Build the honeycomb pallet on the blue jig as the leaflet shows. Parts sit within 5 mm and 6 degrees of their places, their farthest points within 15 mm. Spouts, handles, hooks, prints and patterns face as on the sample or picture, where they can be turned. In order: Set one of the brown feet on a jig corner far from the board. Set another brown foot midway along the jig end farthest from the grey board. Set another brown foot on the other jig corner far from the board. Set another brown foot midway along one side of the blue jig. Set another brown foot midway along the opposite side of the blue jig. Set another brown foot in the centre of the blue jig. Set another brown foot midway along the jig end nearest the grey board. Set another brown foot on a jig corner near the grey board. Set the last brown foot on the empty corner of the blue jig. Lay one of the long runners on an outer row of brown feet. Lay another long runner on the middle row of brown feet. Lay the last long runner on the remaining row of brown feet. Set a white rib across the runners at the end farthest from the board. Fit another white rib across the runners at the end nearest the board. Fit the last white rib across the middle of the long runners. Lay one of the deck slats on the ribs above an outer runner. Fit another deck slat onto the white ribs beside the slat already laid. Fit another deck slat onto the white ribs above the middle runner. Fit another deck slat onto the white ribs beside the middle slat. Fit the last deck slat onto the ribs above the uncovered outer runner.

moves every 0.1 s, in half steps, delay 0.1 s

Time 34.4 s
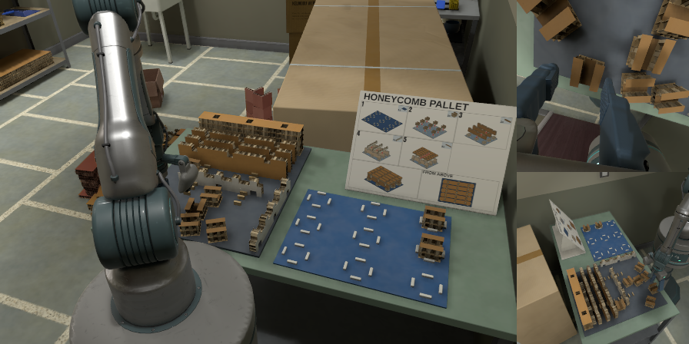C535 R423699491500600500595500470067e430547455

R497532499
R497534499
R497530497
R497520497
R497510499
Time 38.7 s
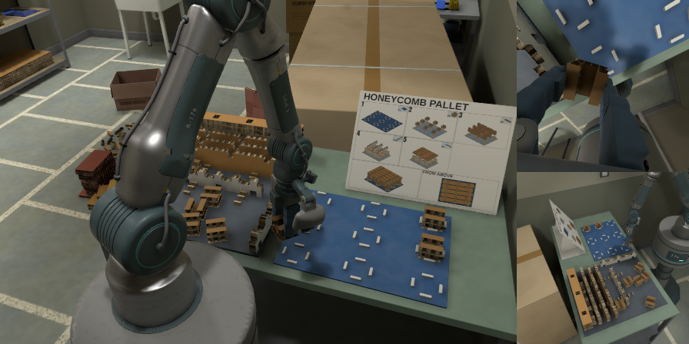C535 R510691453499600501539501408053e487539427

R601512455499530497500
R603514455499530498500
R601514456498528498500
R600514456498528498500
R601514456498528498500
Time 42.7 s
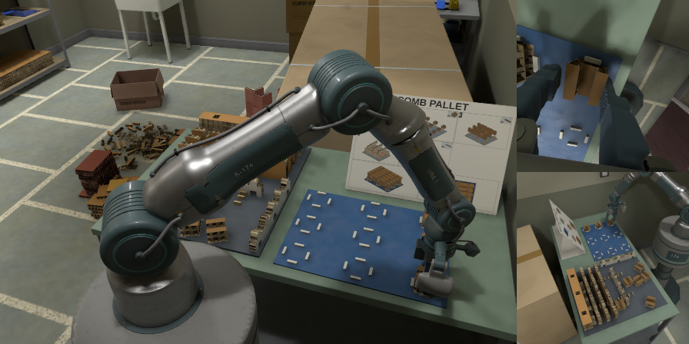C535 R589710419500600500463500407064e530572406

hold
R497492499
R495482498502500499500
R492462501
R485448506502504499500
R467448520500510500500
R446458536500514500500
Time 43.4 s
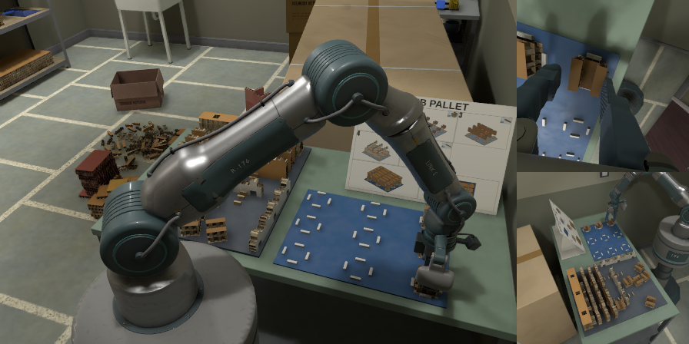C535 R588703419501600501462501408064e526567406

R426472550500518500500
R414486557500522500500
R411492558499524503500
R410494560499526503500
R411492561501526502500
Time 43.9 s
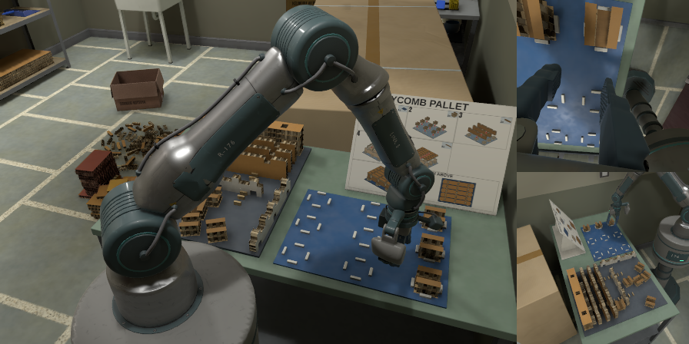C535 R569697432501600500446501416064e516556413

R410492560501524502503
R412492560501524502500
R412492561500524500500
R413494559501524501500
R411494559501524501500
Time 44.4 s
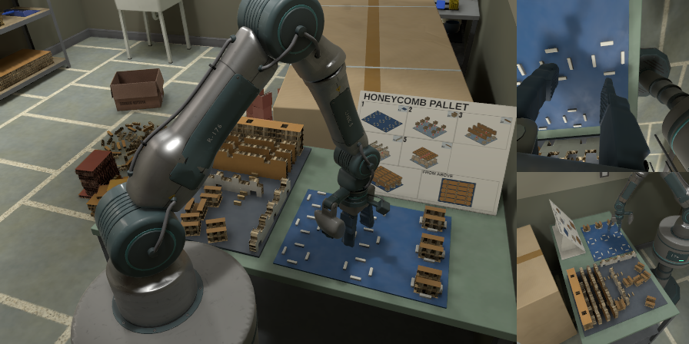C535 R545696449502600500427501431067e504549424

R412492559502524501500
R410492559502524501500
R412494558500524503500
R413494558501524503500
R414492561502526501500
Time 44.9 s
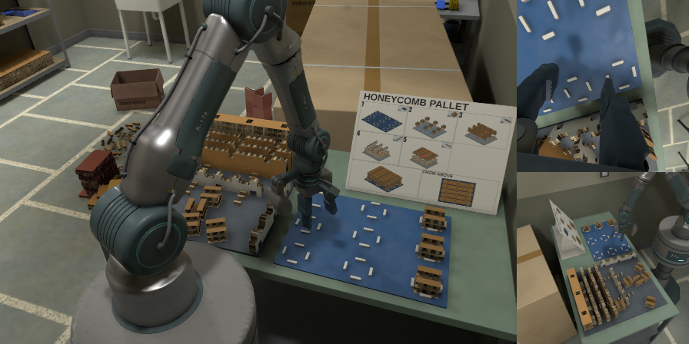C535 R521695465501600500414501449067e490545435

R412492560502526501500
R411494558501524503500
R412496557501524503500
R414498559501524503500
R413502559501524502500
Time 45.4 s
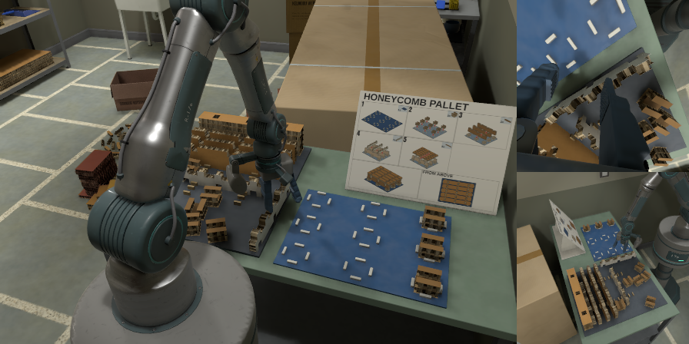C535 R497693482501600499404501471067e475544445

R413504558502524500500
R412506560502526500500
R412508559502526502500
R413508559502524502500
R414508559502524502500
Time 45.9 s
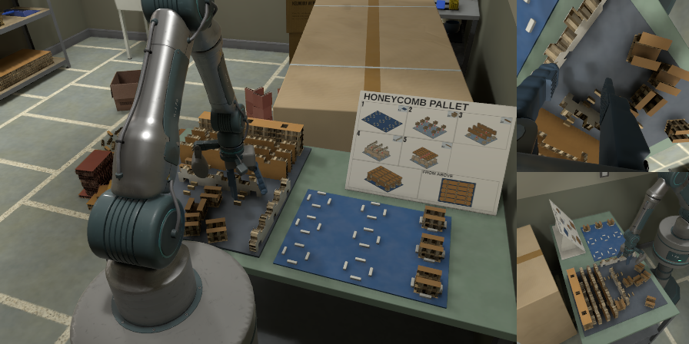C535 R473695498501600499400501494067e461547455

R413508559502524502500
R416508557502524502500
R424506552502522502500
R442504539502516502500
R463502524502510502500
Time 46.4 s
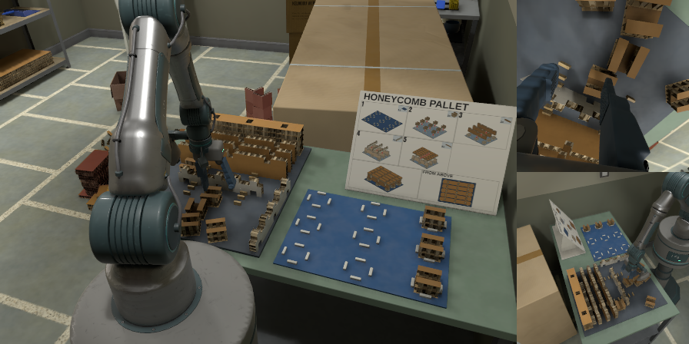C535 R451698514501600500401501516067e447553463

R482500510
hold
hold
hold
hold
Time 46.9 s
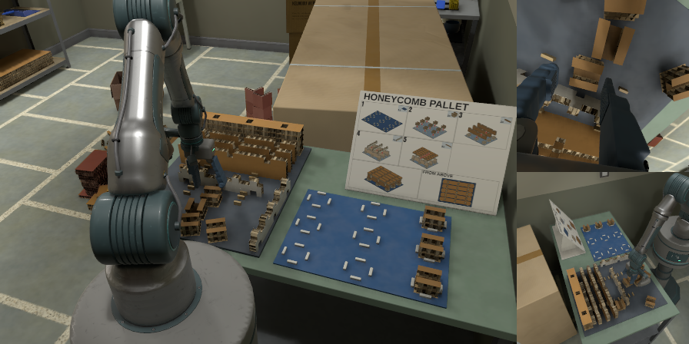C535 R446698517500600500402500521067e444555464

hold
R503498495
hold
hold
hold
R500502498
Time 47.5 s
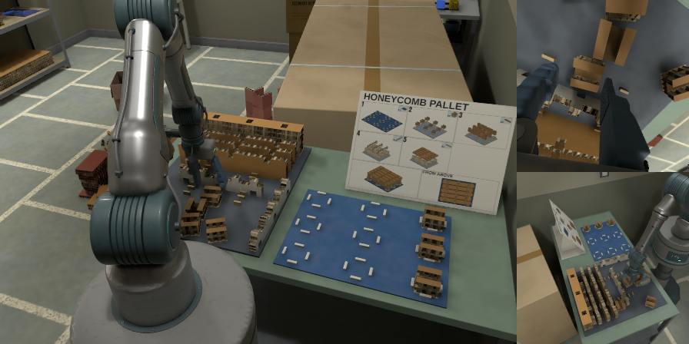C535 R446699517500600501402500520067e445555464

R500510498
R500522498
R502532498
R502534498
R503530495
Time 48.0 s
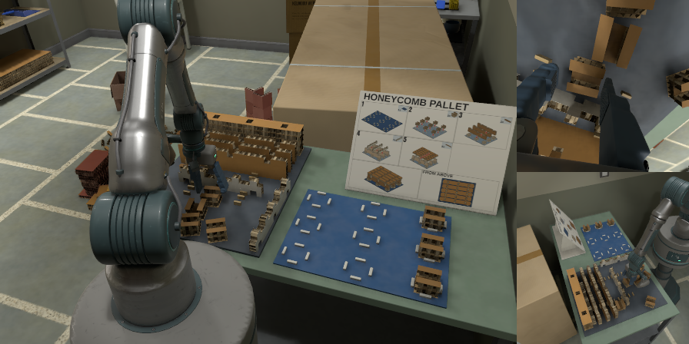C535 R446705517500600500402500520067e445558467

R503520495
R504510497
R502504498
hold
hold
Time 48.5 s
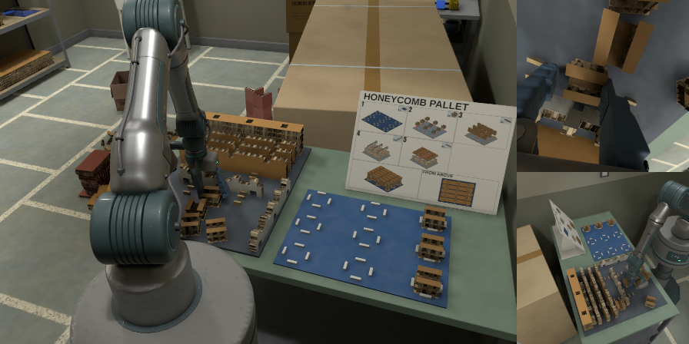C535 R447709517500600500402500520067e446562470

R499496496500500500482
hold
hold
hold
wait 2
R500488498500500500493
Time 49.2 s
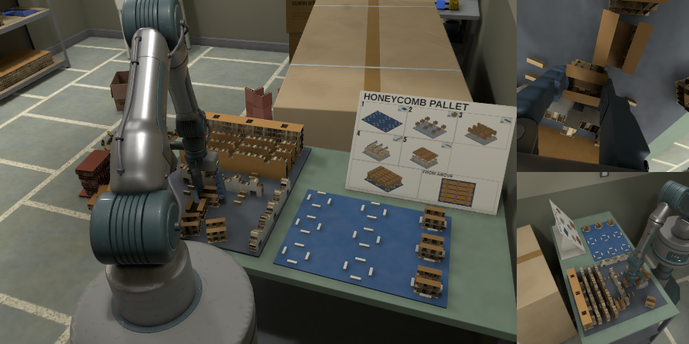C535 R447709517500600500402500520054e445562470

R500478498500500500504
R503458495
R511442494
R533438493500502500500
R557448490
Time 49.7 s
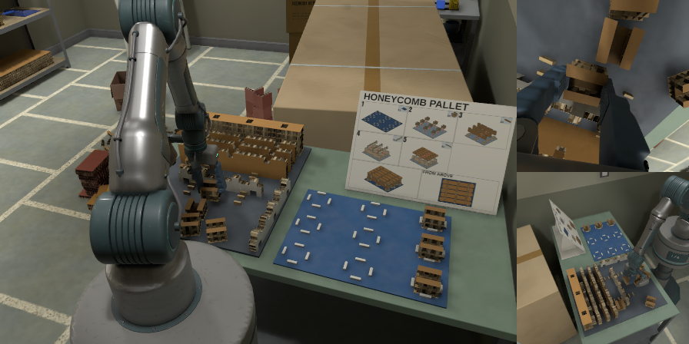C535 R448701517500600501402500520054e446556465

R581464487500504500500
R595478483
R601484483500504498500
R603484482500504498500
R602486481500504498500
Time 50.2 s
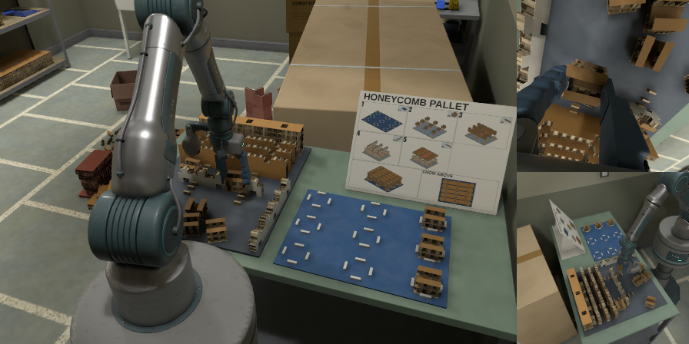C535 R470693513500600501403500523054e458551459

R602490480500504498500
R601494482499504498500
R601496483499506498500
R603500482
R603504483500504500500
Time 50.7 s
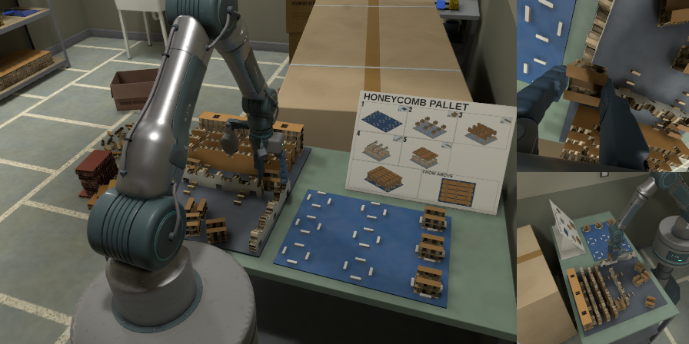C535 R498691509500600500404500528054e473552455

R601510483502504499500
R599514482501504498500
R600516483499504498500
R599516483499504498500
R601518481499504498500
